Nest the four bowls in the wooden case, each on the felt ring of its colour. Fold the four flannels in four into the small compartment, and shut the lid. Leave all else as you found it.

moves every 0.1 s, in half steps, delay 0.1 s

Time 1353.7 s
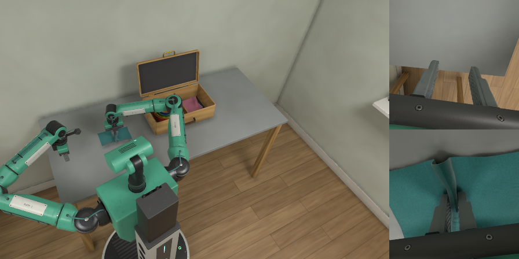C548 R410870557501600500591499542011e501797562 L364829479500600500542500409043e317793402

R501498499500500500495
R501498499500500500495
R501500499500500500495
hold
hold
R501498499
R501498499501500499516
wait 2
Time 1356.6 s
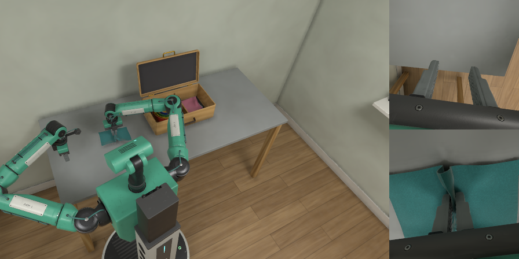C548 R409871559501600501591499542004e500798562 L364829479500600500542500409043e317793402

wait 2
R501496499
R501490499500500500490
R501484499
R501478499
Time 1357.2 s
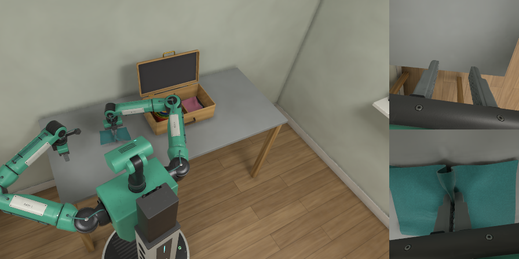C548 R409869559501600501591499542004e500797562 L364829479500600500542500409043e317793402

R501470499
R503462500e497480494
R503454500500502500500
R501452499
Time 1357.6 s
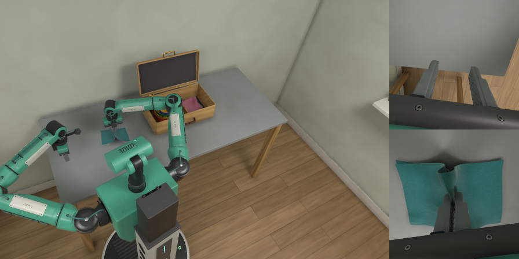C548 R409863559501600501591499542004e501795561 L364829479500600500542500409043e317793402

R503452500500504500500
R506452500500506500500
R506450500500508500500
R506450500500508500500
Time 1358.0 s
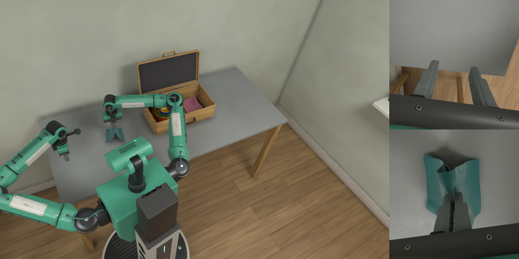C548 R409852559501600500592499538004e502790560 L364829479500600500542500409043e317793402

R504450502500508500500
R504450502500508500500e498476491
R506452500500508500500
R506452500500508500500
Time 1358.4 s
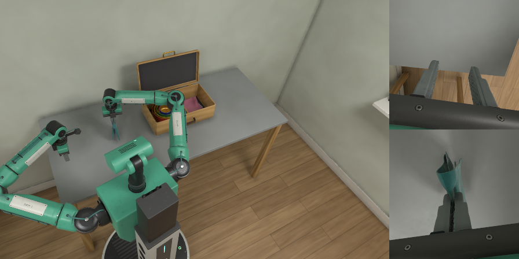C548 R410840560501600500595499532004e503784558 L364829479500600500542500409043e317793402

R506456500500506500500
R504462499501506499500
R503468500501506499500
R503474500500504500500
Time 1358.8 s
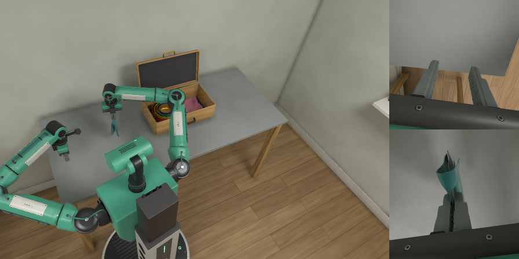C548 R411832560502600501596498527004e503781556 L364829479500600500542500409043e317793402

R503482500
R503488500500502500500
hold
hold
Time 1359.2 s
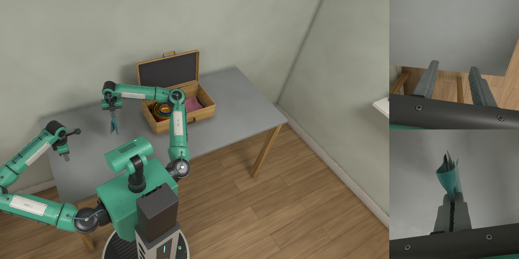C548 R411829560502600500597498526004e503780556 L364829479500600500542500409043e317793402

hold
hold
hold
hold
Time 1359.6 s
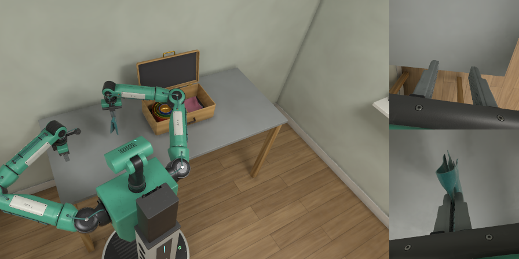C548 R411830560502600500597498526004e503780556 L364829479500600500542500409043e317793402

hold
hold
hold
hold
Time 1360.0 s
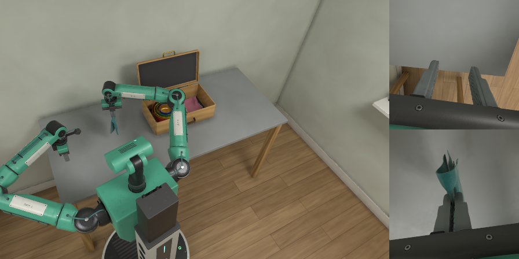C548 R411830560502600500597498526004e503780556 L364829479500600500542500409043e317793402

hold
hold
hold
hold
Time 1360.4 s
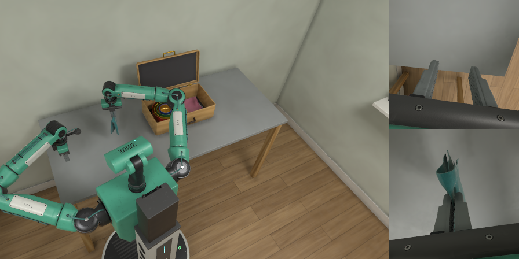C548 R411830560502600500597498526004e503780556 L364829479500600500542500409043e317793402

hold
hold
R504496499500502500500
R508494500500504500500
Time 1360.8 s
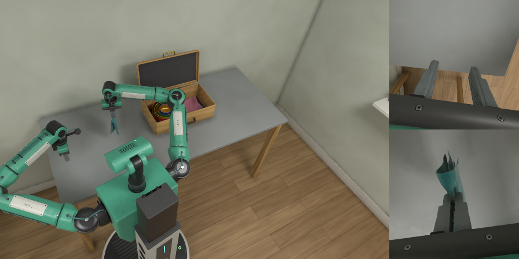C548 R411829560502600500597498525004e503780556 L364829479500600500542500409043e317793402

R513490505501506501500
R518486508501510501500
R525482512500514500500
R530480515500516500500e521490497
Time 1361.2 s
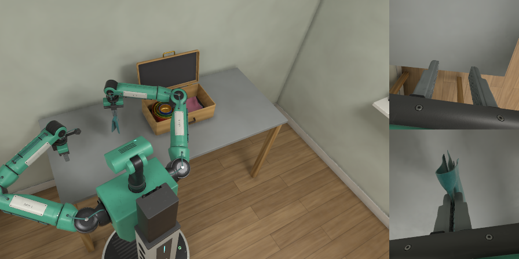C548 R415827562501600501598499518004e507779556 L364829479500600500542500409043e317793402

R536476519499518501500
R540472520500522500500
R547468525500526500500
R551464526500528500500
